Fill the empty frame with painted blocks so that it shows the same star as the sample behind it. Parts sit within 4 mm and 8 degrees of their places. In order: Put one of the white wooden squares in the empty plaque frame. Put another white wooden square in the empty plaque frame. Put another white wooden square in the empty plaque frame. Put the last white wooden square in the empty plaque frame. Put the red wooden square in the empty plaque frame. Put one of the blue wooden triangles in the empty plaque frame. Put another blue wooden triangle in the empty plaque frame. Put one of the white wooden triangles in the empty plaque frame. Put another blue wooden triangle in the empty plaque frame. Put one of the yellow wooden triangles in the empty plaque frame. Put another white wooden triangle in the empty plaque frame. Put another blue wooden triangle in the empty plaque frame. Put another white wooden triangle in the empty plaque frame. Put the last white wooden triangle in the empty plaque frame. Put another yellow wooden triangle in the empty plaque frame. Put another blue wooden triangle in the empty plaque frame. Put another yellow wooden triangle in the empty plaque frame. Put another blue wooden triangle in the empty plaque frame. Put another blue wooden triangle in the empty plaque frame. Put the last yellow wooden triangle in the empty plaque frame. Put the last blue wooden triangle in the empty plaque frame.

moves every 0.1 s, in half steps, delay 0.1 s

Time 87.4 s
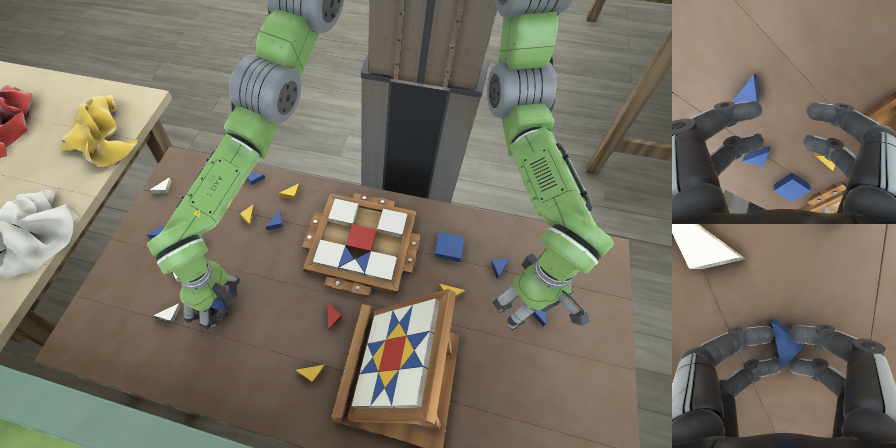C557 R428725344500600500543500590013t519484631i518513631m482513631r482490632e463634407 L582712338500600500412500453039t518528631i518472631m482472630r482528631e576644414

Rt500501499i500497498m500498499r500503498
Rt500503497i500494495m500494496r500507495
R501500502t500504496i500489493m500490494r500511493
Rm500489494r500512493
Rt500505497i500489494
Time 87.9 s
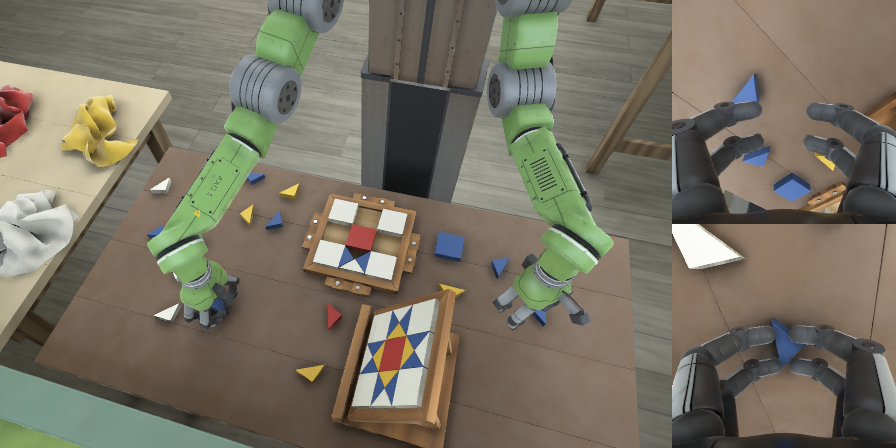C557 R428725344500600500543500590012t519485630i518513631m482513631r482489632e463634407 L582712338500600500412500453039t518528631i518472631m482472630r482528631e576644414

R501496502
R504480502
R512462503
R543454508501498502500
R575458515
R599466520500498500500
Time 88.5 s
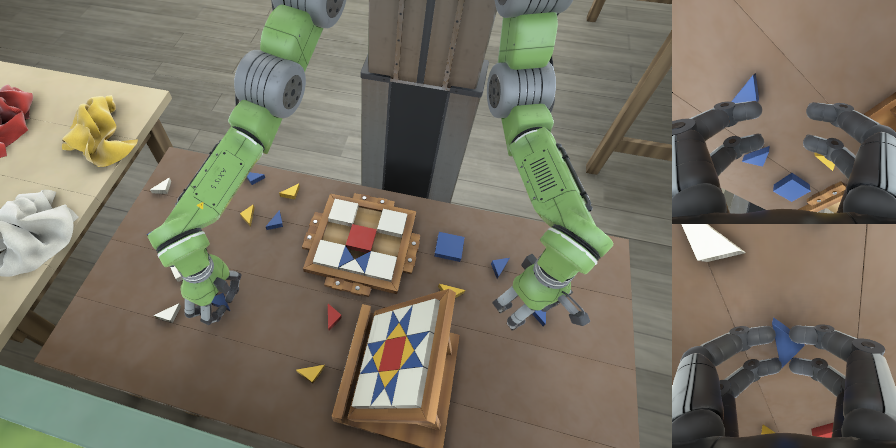C557 R432719345500600500542500591011t519485630i518513631m482513631r482489632e467633410 L582712337500600500412500453039t518528631i518472631m482472630r482528631e576644414

R608476523499496498500
R612486528
R611494530502498499500
R609500534502498499500
R609504537
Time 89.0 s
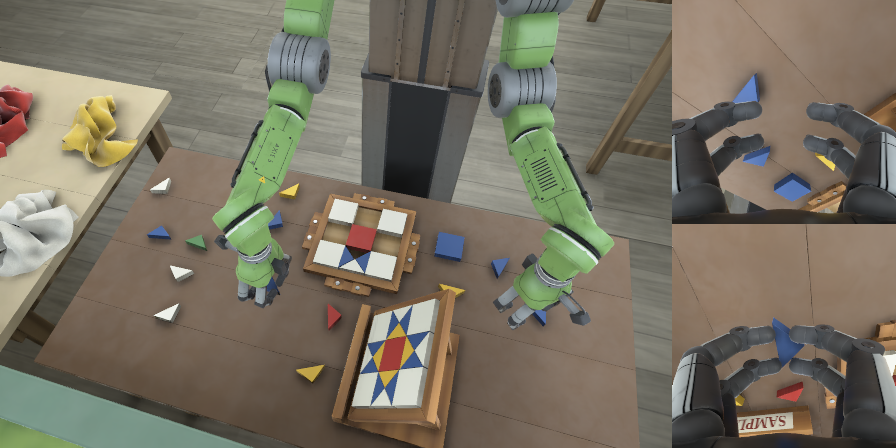C557 R459713351499600499540501591011t519485630i518513631m482513631r482489632e478634424 L582712338500600500412500453039t518528631i518472631m482472630r482528631e576644414

R608506543500498497500e513496545
R607504546500496497500
R606502547
R605502550500498497500
R605502550500496497500
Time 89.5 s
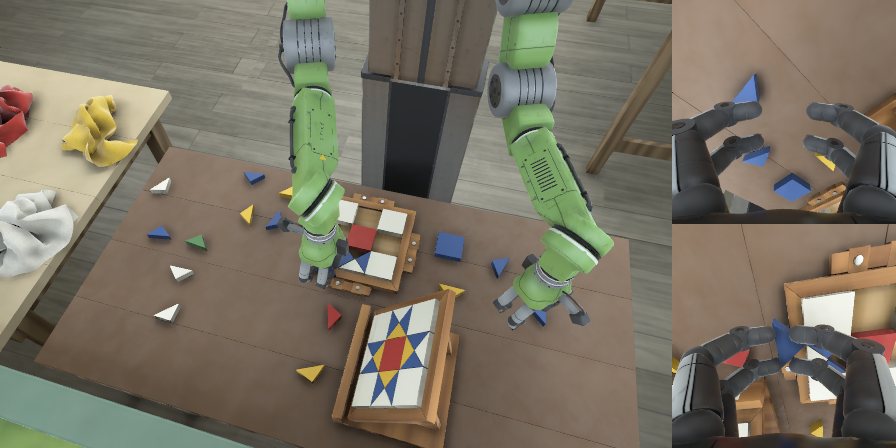C557 R488714361499600500538501592011t519485630i518513631m482513631r482489632e481634436 L582712338500600500412500453039t518528631i518472631m482472630r482528631e576644414

R602502549
R593504546500498497500
R579510541500498497500
R554514527
R532516516
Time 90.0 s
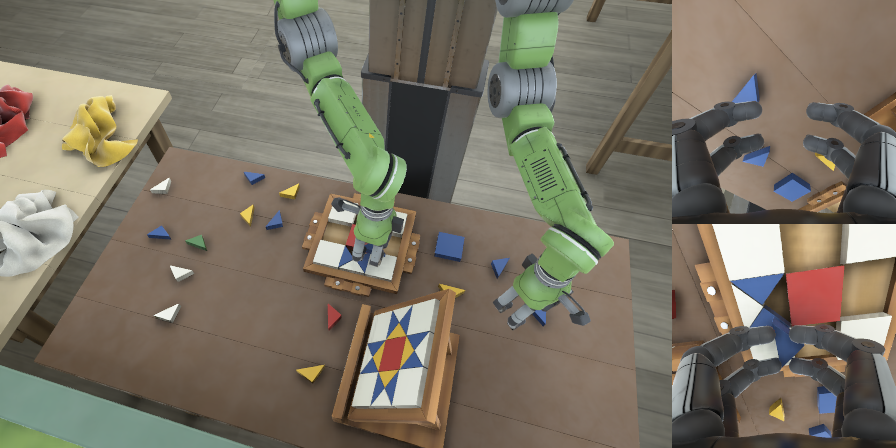C557 R512715373499600499536501593011t519485630i518513631m482513631r482489632e479635441 L582712338500600500412500453039t518528631i518472631m482472630r482528631e576644414

R514512509
hold
hold
hold
R501502502
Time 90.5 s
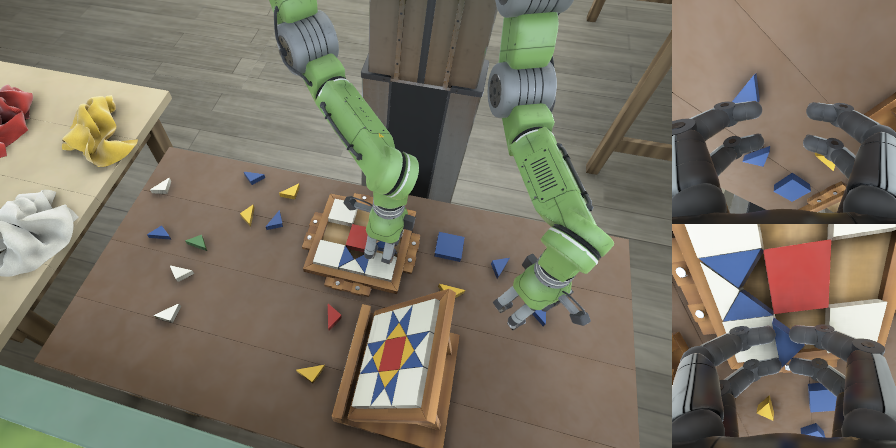C557 R517717375500600500536500593011t519485630i518513631m482513631r482489632e479636440 L582712338500600500412500453039t518528631i518472631m482472630r482528631e576644414

R501506502
R501508502
R501510502
R501510502500502500500
R498508501500506500500
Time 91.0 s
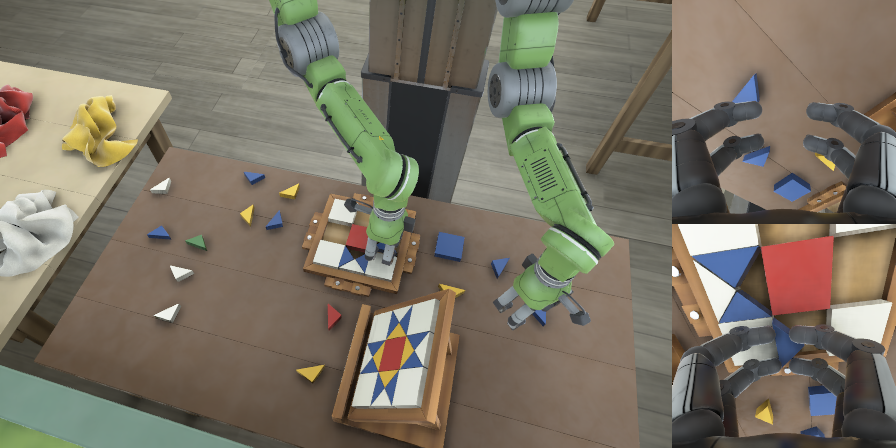C557 R517719375500600500536500593011t519485630i518513631m482513631r482489632e479636440 L582712338500600500412500453039t518528631i518472631m482472630r482528631e576644414

R497508502
R497510502
R498508501
R499504498500496500500
R500500497
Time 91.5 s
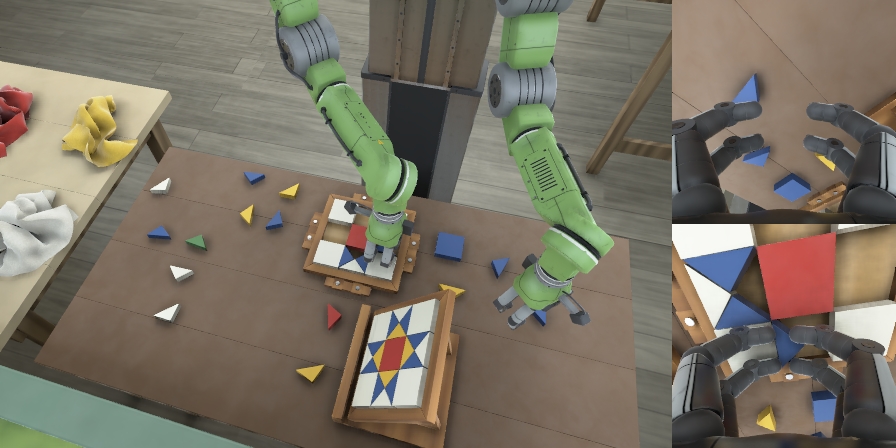C557 R517721375500600500538500592011t519485630i518513631m482513631r482489632e480637439 L582712338500600500412500453039t518528631i518472631m482472630r482528631e576644414

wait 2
R500500500t500503498i500492496m500492495r500510494
Rt500501500i500497499m500497499r500503499
Rt500499500i500501500m500501500r500499500
R500500500t500498500
Rt500497500i500503500m500503500r500497500
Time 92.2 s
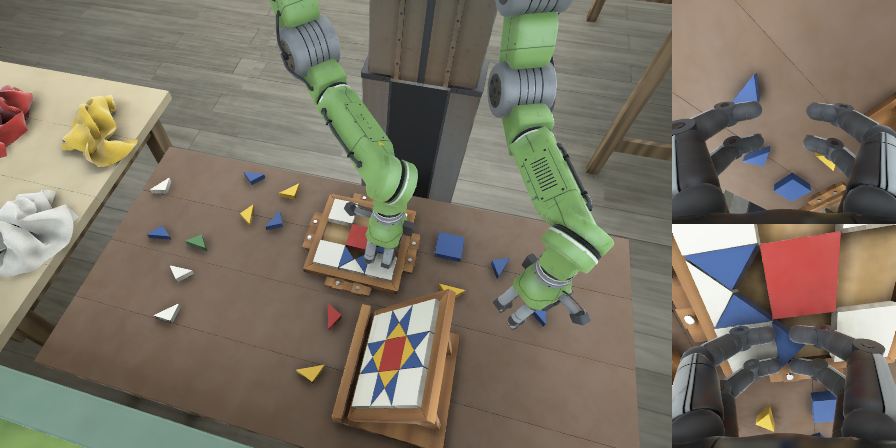C557 R517722375500600500537500593012t519485631i518513631m482513631r482489632e480637439 L582712338500600500412500453039t518528631i518472631m482472630r482528631e576644414

R497498500500498500500t500497500i500503500m500503500r500497500
R493488493500496500500t500495500i500506500m500507500r500492500
R487476482500494500500t500490500i500511499m500511499r500487499
R475470459500490500500t500490500i500512500m500512500r500486499
R461468439500484500500t500494500i500509500m500508500
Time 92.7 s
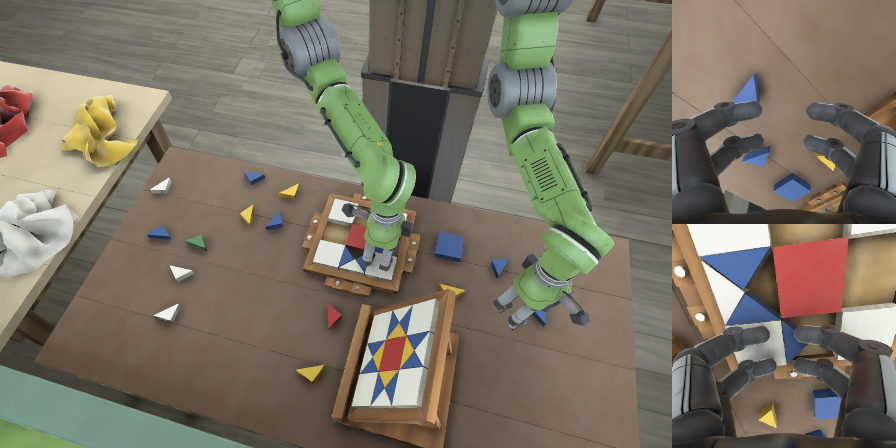C557 R515719373500600500534500594025t519478631i518519631m482520631r482482632e480637438 L582712338500600500412500453039t518528631i518472631m482472630r482528631e576644414

R452470424500480500500m500504500
R448474419500480500500
R448480414498480501500e512484435
R449486416500480503500
R449492416500478503500
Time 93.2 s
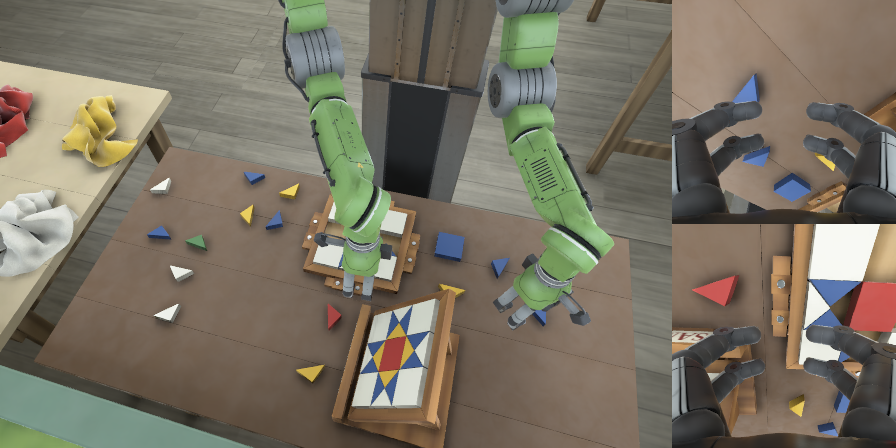C557 R503712353501600500518500598040t519472631i518528631m482527631r482472631e484634426 L582712338500600500412500453039t518528631i518472631m482472630r482528631e576644414

R449496413498478501500
R449500413498480501500
R449502413498480501500
R450502415498480501500
R453502418497480500500
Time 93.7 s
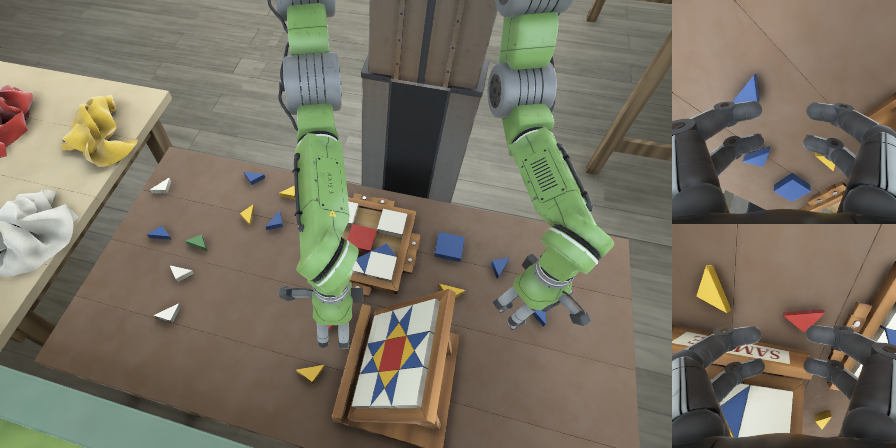C557 R490712329500600501499499600040t519472631i518528631m482527631r482472631e484630403 L582712337500600500412500453039t518528631i518472631m482472630r482528631e576644414

R459504426497482500500
R465506441497484502500
R477510462497490502500
R489514481497494500500
R496510495
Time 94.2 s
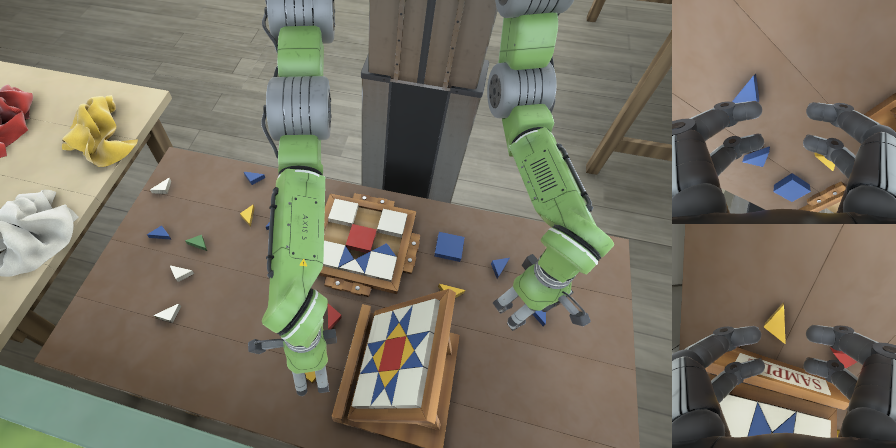C557 R479714311500600501484499599040t519472631i518528631m482527631r482472631e480624384 L582712337500600500412500453039t518528631i518472631m482472630r482528631e575644414

hold
hold
hold
R498514501t500506500i500497500m500497500r500503500
R498530501t500508500i500495500m500495500r500505500
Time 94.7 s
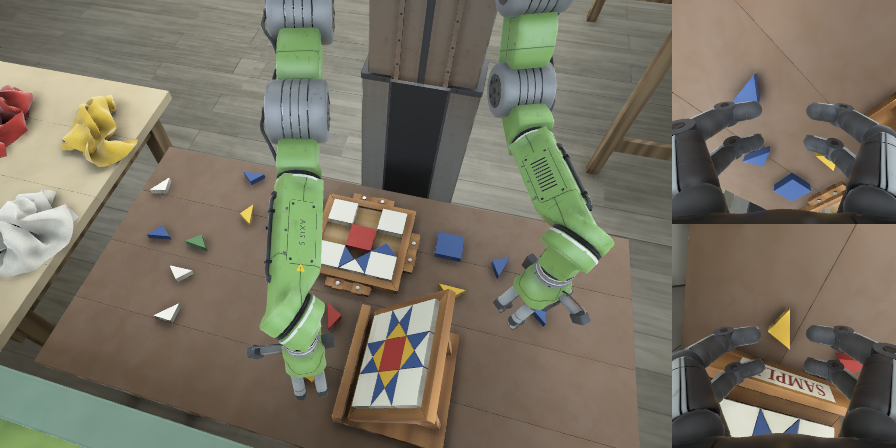C557 R479715311500600500482500598040t519472631i518528631m482527631r482472631e480624383 L582712338500600500412500453039t518528631i518472631m482472630r482528631e575644414

R498540501i500495500m500495500r500505500
R500538503t500502500i500495500m500495500r500505500e501512487
R500526503i500495500m500495500r500505500e500514493 Le500504500
R500512503t499500500i500495500m500495500r500505500
Rt500502500i500495500m500495500r500505500
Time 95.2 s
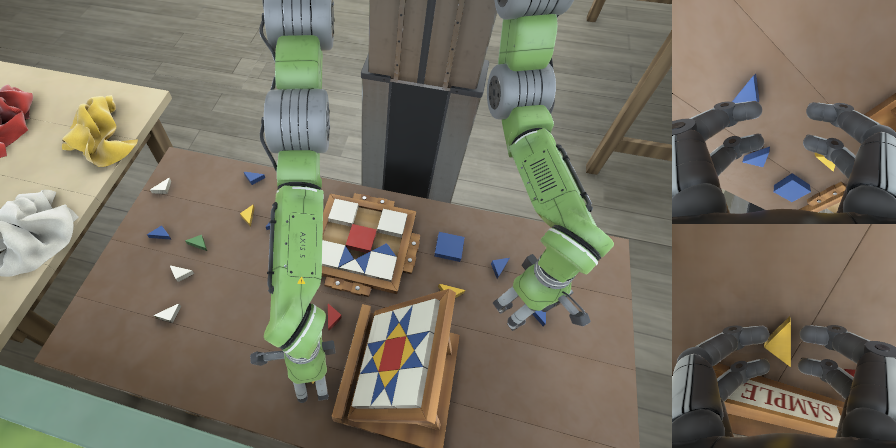C557 R479724311500600500482500598027t519479631i518522631m482522631r482478631e480627380 L582712337500600500412500453039t518528631i518472631m482472630r482528631e575645415

Rt500503500i500495500m500495500r500505500
R500500503t500504500i500495500m500495500r500505500
Rt500504500i500495500m500495500r500505500
Rt500504500i500495500m500495500r500505500
Rt500504500i500495500m500495500r500505500
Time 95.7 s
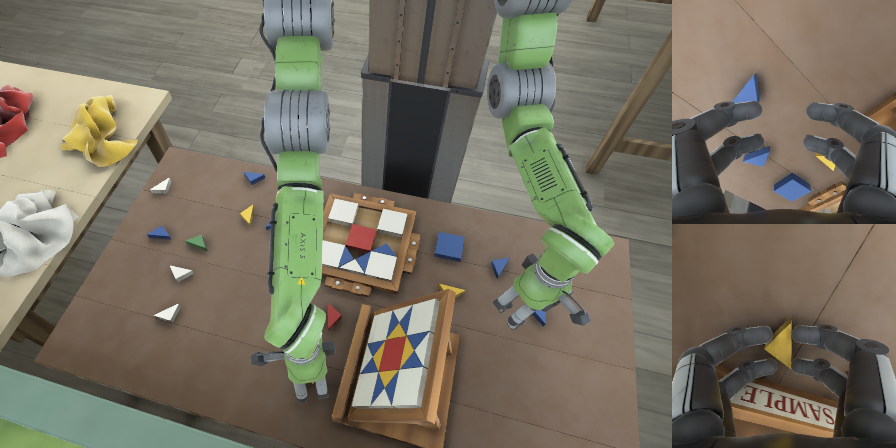C557 R479725310500600500482500598015t518483631i518514631m482514631r482485631e480627379 L582712338500600500412500453039t518528631i518472631m482472630r482528631e575644414

Rt500504500i500495500m500495500r500505500
Rt500500499i500499499m500499499r500501499
Rt500502498i500495497m500495497r500505497
Rt500504496i500492494m500492494r500508494
R500496503t500505497i500492495m500491495r500509495
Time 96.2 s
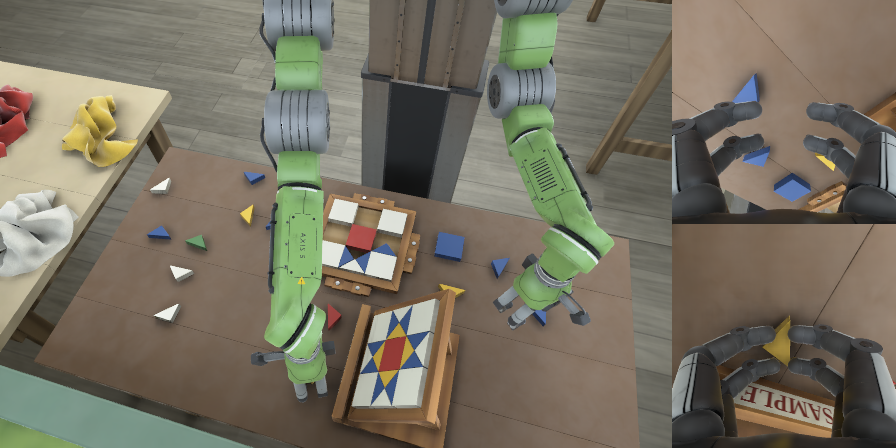C557 R479725311500600500482500598010t519485631i518511631m482511631r482488631e480627380 L582712338500600500412500453039t518528631i518472631m482472630r482528631e575644414

R501480504500498500500t500504498i500493497m500493496r500508496
R504462509500492500500i500494497
R515450531500480500500i500493496r500508495
R526450560501470502500t500505497i500492495m500491495r500509494
R535458579501464502500i500491495r500510494
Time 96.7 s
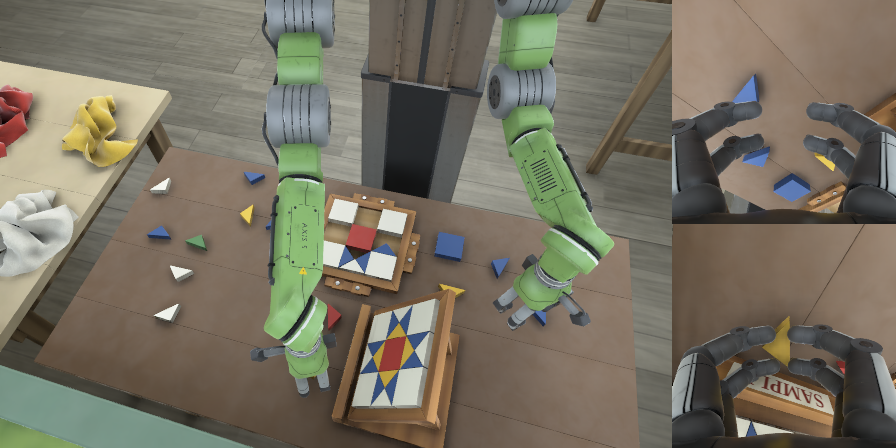C557 R479720312500600500478501598010t519485631i518511631m482511631r482488631e480628386 L582712337500600500412500453039t518528631i518472631m482472630r482528631e575644414

R540470585500462500500m500490494r500511494
R540484589502462499500
R540492589503462500500
R543496590503460500500
R543498590502460499500
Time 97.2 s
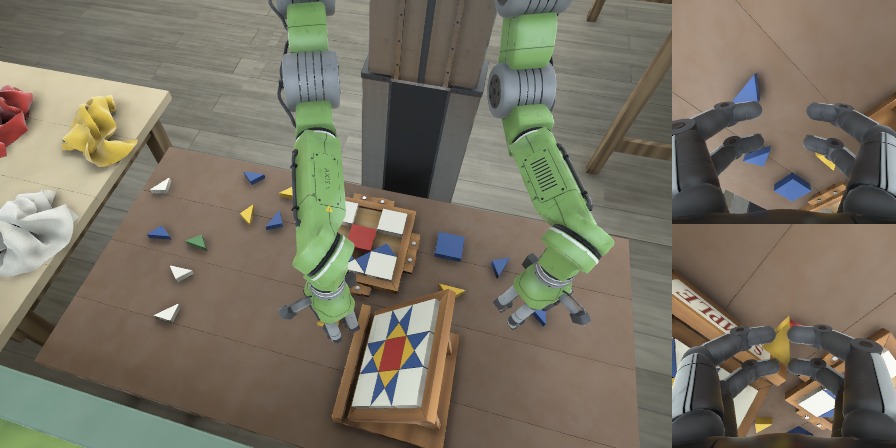C557 R489711332500600499448501586009t519486631i518511631m482511631r482488631e483632410 L582712338500600500412500453039t518528631i518472631m482472630r482528631e576644414

R541500591502462499500
R541502591502462499500
R543502593502460499500
R541504591500462500500
R541506591500462500500
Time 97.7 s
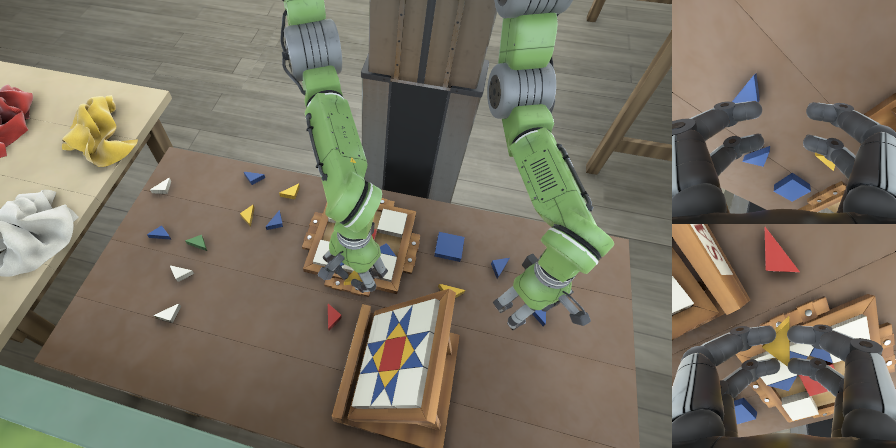C557 R500711356500600499422500562009t519486631i518511631m482511631r482488631e482632432 L582712338500600500412500453039t518528631i518472631m482472630r482528631e576644414

R542510588502462499500
R536514577502466499500
R529518563502472499500
R519520543502480499500
R509520523502488499500
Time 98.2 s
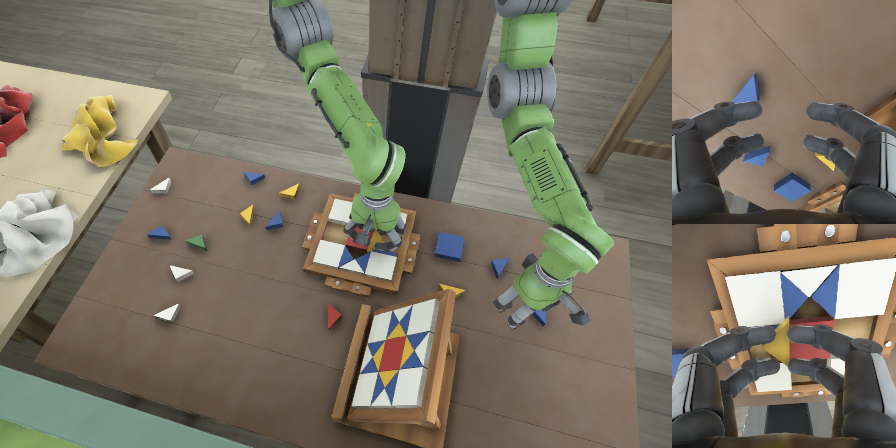C557 R512714379500600499405500531009t519486631i518511631m482511631r482488631e477631445 L582712338500600500412500453039t518528631i518472631m482472630r482528631e576644414

R504514509
hold
hold
hold
R500502503t499504498i500494497m500493496r500508496
R500506503500502500500r500508495
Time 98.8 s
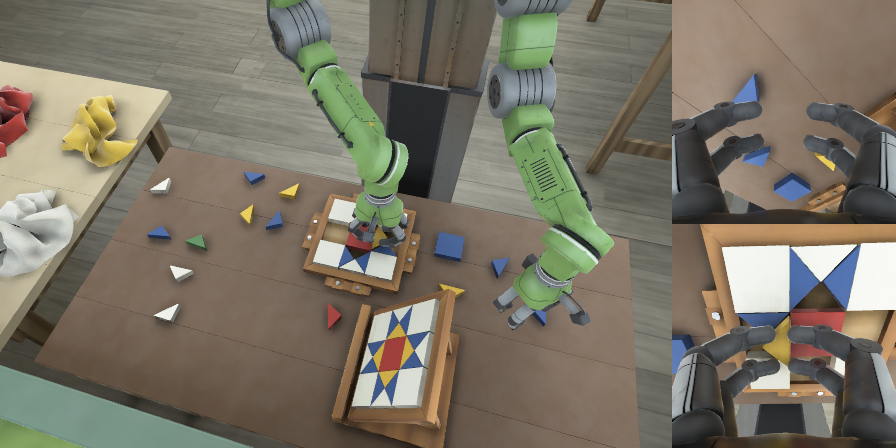C557 R513717382500600500403500526009t519486631i518511631m482511631r482488631e476632446 L582712338500600500412500453039t518528631i518472631m482472630r482528631e576644414

R500508503
R500510503500502500500t500504497
R498510501
R498510501
R499510498t500505497i500493496m500492495r500508495
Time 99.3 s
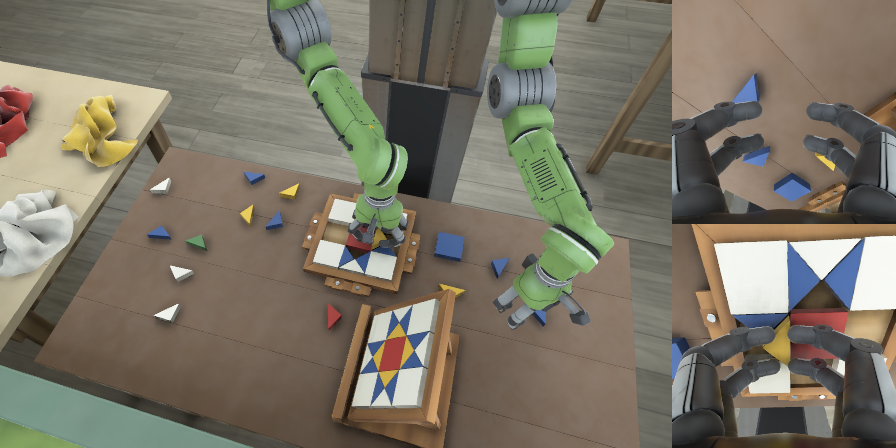C557 R513719382500600500404500527010t518485631i518511631m482511631r482488631e476633446 L582712338500600500412500453039t518528631i518472631m482472630r482528631e576644414

R499510498
R498506501
hold
hold
R500500500
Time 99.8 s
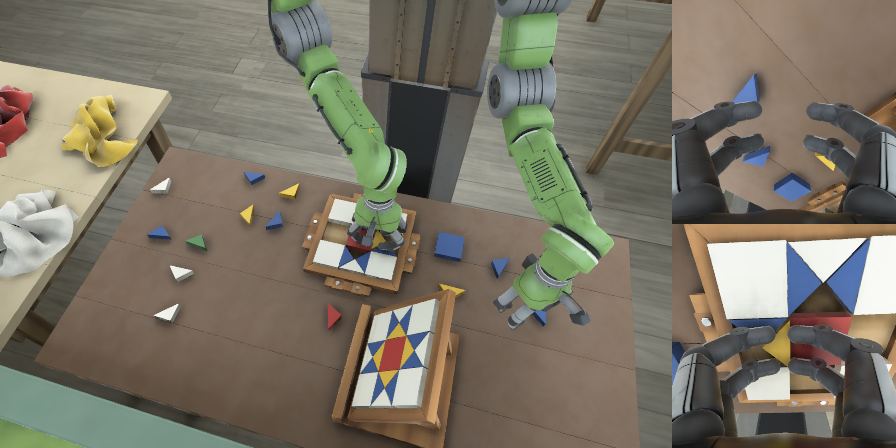C557 R513721382500600500404500527010t518485631i518511631m482511631r482488631e476634445 L582712338500600500412500453039t518528631i518472631m482472630r482528631e576644414

Ri500492495m500491495r500509495
Rt500503499i500496498m500495498r500505498
Rt500501500i500499500m500499500r500501500
R500502503t500499500i500501500m500501500r500499500
Rt500498500i500502500m500502500r500498500
Rt500497500i500503500m500503500r500497500
R500498500t500494500i500508500m500507500r500493500
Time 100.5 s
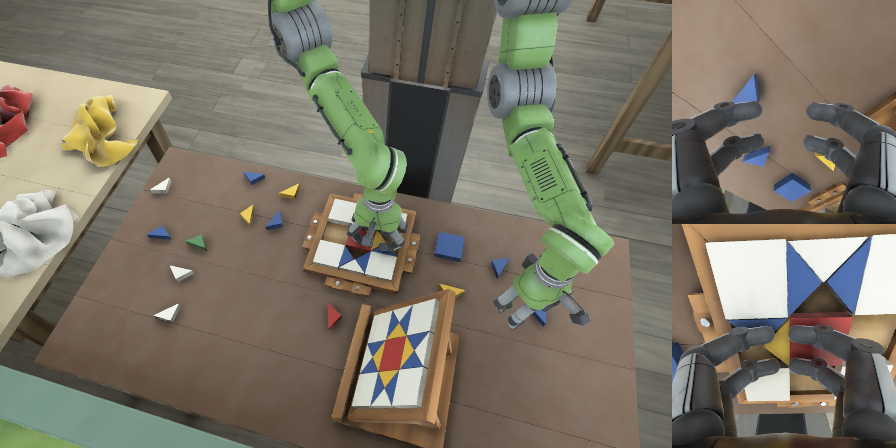C557 R513722382500600500404500527012t518484631i518512631m482512631r482487631e476634445 L582712338500600500412500453039t518528631i518472631m482472630r482528631e576644414

R495492496500502500500t500490501i500512500m500512500r500489500
R483480490500504500500t500489500i500513499m500513499r500487499
R464470477500508500500t500493500
R439466460500514500500t500497500
R420470447500520500500r500498500
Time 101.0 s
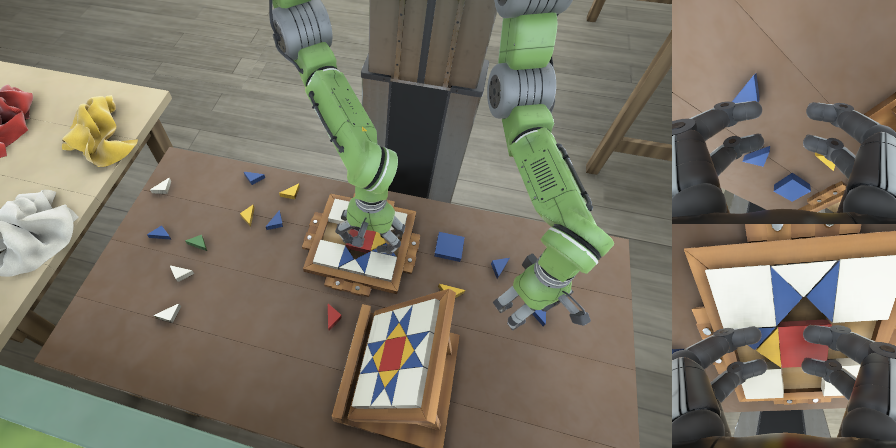C557 R507717378501600500405501532038t518472631i518526630m482526630r482473630e477632446 L582712338500600500412500453039t518528631i518472631m482472630r482528631e576644414

R410480441501520502500t500501499
R407488439500520503500
R407494439500520503500
R403502442500522503500
R403506445500522503500
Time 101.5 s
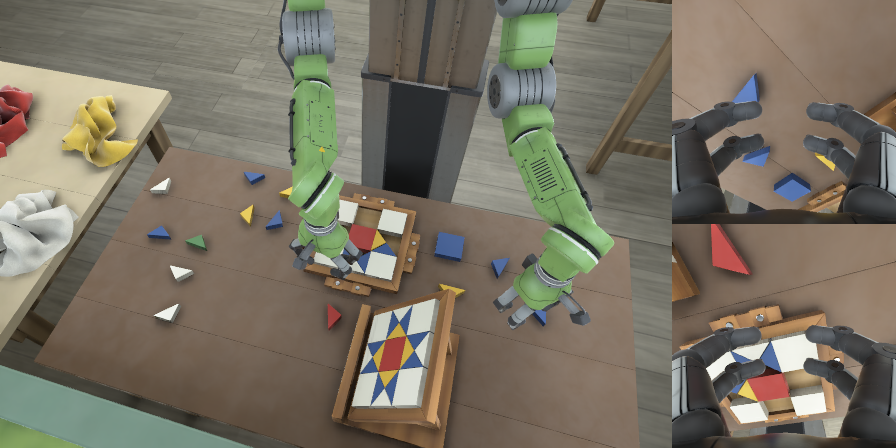C557 R483713363501600500413501549039t518472630i518527630m482527630r482472630e481632439 L582712338500600500412500453039t518528631i518472631m482472630r482528631e576644414

R400506451500520503500
R397506456500520503500
R396506462498520501500
R393504469498520501500
R391502473500522503500
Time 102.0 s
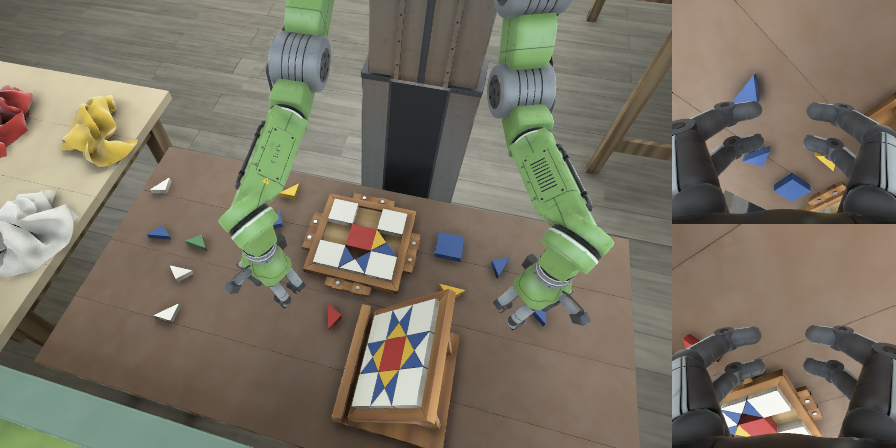C557 R459715352501600500422501563039t518472630i518527630m482527630r482472630e477634424 L582712338500600500412500453039t518528631i518472631m482472630r482528631e576644414

R391498476500522503500
R390496478500520503500
R390492481500520503500e448480449
R388490482500522503500
R389490484498522501500
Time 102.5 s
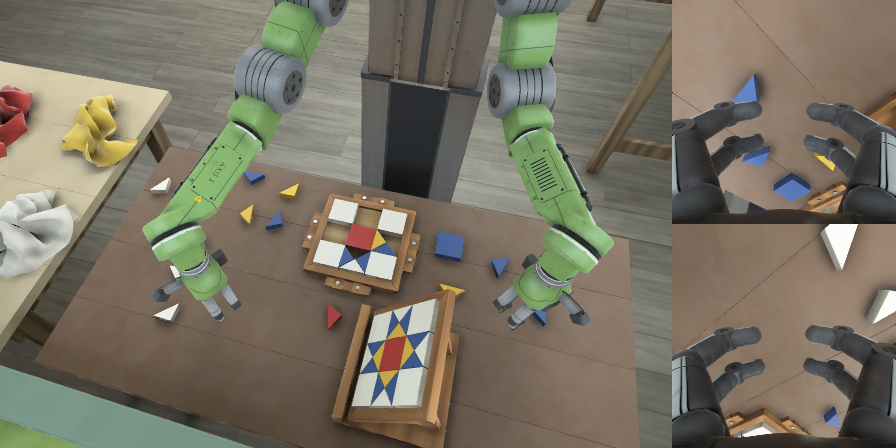C557 R427715345501600500437500578039t518472630i518527630m482527630r482472630e466631410 L582712338500600500412500453039t518528631i518472631m482472630r482528631e575644414

R398492485498520501500
R409494487500518503500
R430500492500514503500
R455508496500508503500
R479508498498504501500
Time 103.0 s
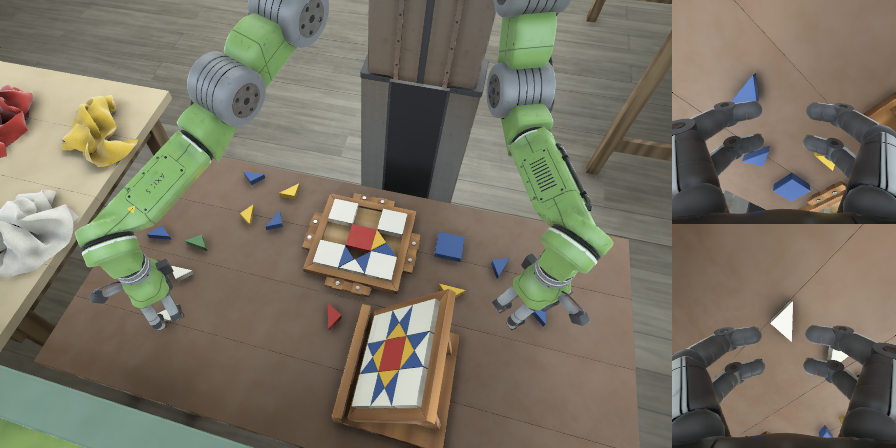C557 R403714341501600500450500587039t518472630i518527630m482527630r482472630e450626398 L582712338500600500412500453039t518528631i518472631m482472630r482528631e575644414

R494502499
hold
hold
hold
R501514502t500503500i500498500m500498500r500502500
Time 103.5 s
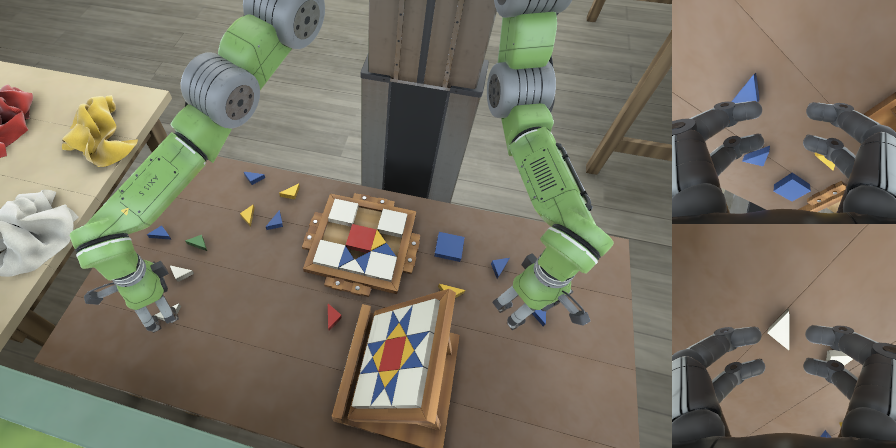C557 R402715341500600499451501587039t518472630i518527630m482527630r482472630e447625397 L582712338500600500412500453039t518528631i518472631m482472630r482528631e575644414

R503530500t500505500i500495500m500495500r500505500
R503540500
R501538502t500503500i500495500m500495500r500505500
R502526503t500502500i500495500m500495500r500505500
R502512503t500502500i500495500m500495500r500505500
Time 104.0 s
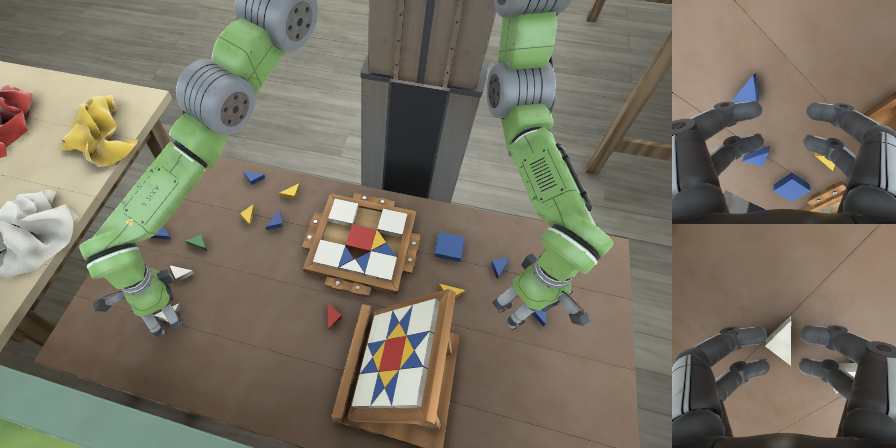C557 R402724341500600500451500587029t518477630i518522630m482522630r482478630e446627395 L582712338500600500412500453039t518528631i518472631m482472630r482528631e575644414

Rt500502500i500495500m500495500r500505500
Rt500503500i500495500m500495500r500505500
R501498502t500504500i500495500m500495500r500505500
Rt500504500i500495500m500495500r500505500
Rt500504500i500495500m500495500r500505500
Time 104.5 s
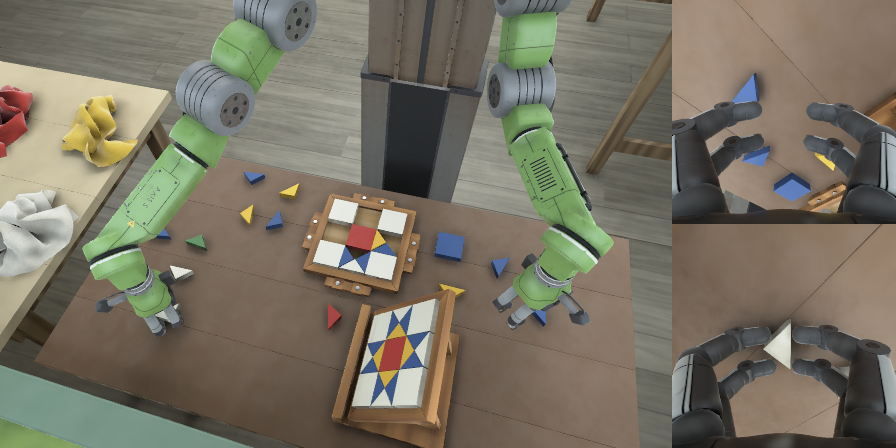C557 R402725341500600499451501587018t518481630i518516630m482515630r482484630e445627394 L582712338500600500412500453039t518528631i518472631m482472630r482528631e575644414

Rt500504500i500495500m500495500r500505500
Rt500504500i500495500m500495500r500505500
Rt500499500i500499500m500499500r500501500
Rt500502498i500496497m500496497r500504497
Rt500504497i500493495m500492495r500508495
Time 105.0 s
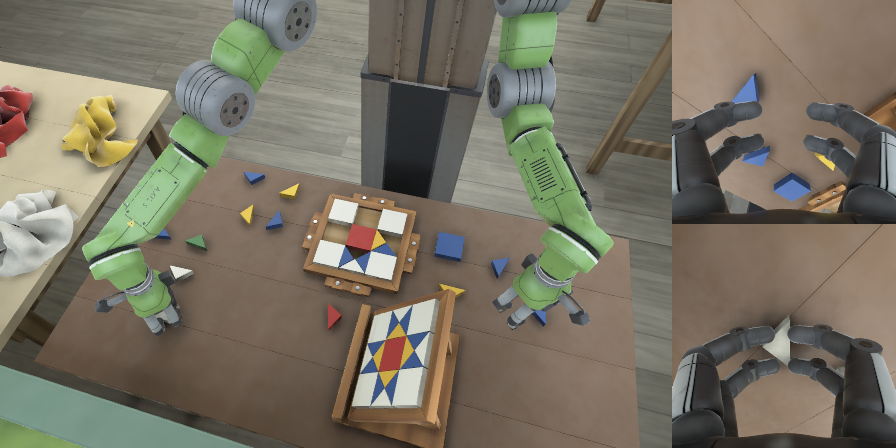C557 R402725341500600499451501587010t518485631i518511631m482511631r482488631e445627394 L582712338500600500412500453039t518528631i518472631m482472630r482528631e575644414

Rt500506496i500491494m500491494r500510494
Ri500491495
R502496503
R505480504500502500500
R514464502500504500500
R540456503501508502500
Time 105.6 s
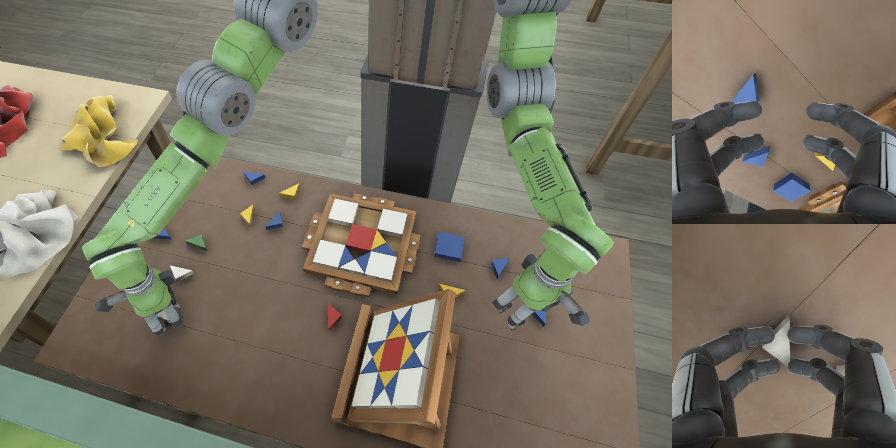C557 R402724341500600500452501587010t518485630i518511630m482511631r482488631e446627395 L582712338500600500412500453039t518528631i518472631m482472630r482528631e575644414

R569456507501512502500
R590462509500516500500
R600470509502518499500
R606482510502518499500
R607490511502518499500
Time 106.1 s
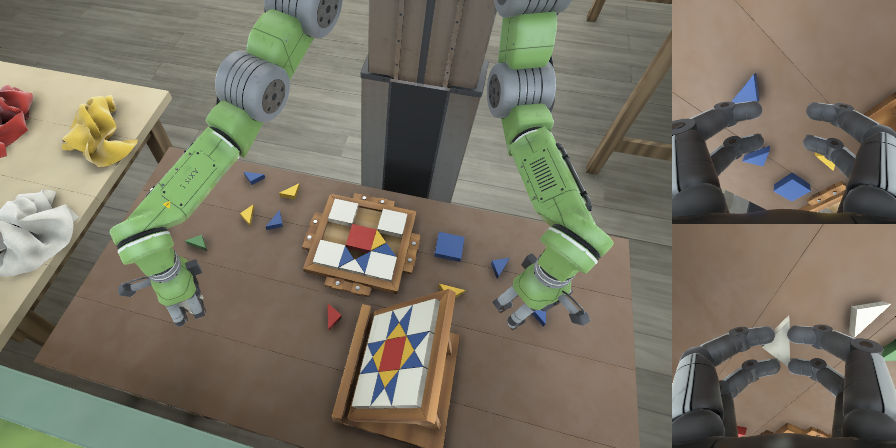C557 R420713342499600499462500593010t519485630i518511630m482511631r482488631e460630405 L582712338500600500412500453039t518528631i518472631m482472630r482528631e575644414

R608498516500518497500
R606502520500518497500
R605506525500518497500e540508545
R604508531499518498500e537504547
R601508540500518500500
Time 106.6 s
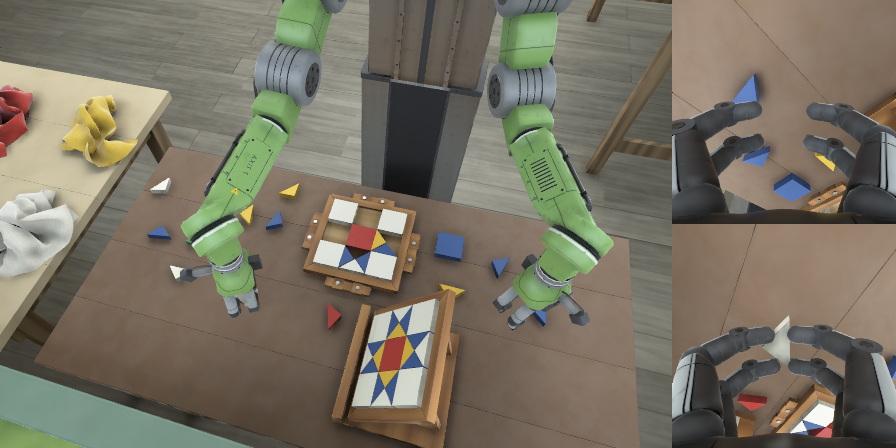C557 R445712346499600500476500597010t519485630i518511630m482511631r482488631e474634417 L582712338500600500412500453039t518528631i518472631m482472630r482528631e576644414

R595506549502518499500
R588502557500518497500
R586502564500518497500
R582502572500516497500
R577500575499516498500
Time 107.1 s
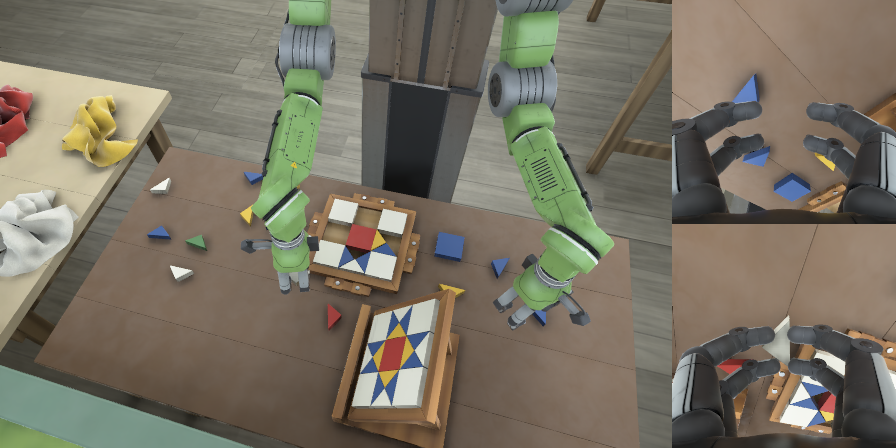C557 R473714359499600500495500600010t519485630i518511630m482511631r482488631e481635434 L582712338500600500412500453039t518528631i518472631m482472630r482528631e576643414

R572500579499518498500
R568500584502518499500
R567500585502518499500e473508569 Le500498500
R565500586500518497500
R565502586500518497500
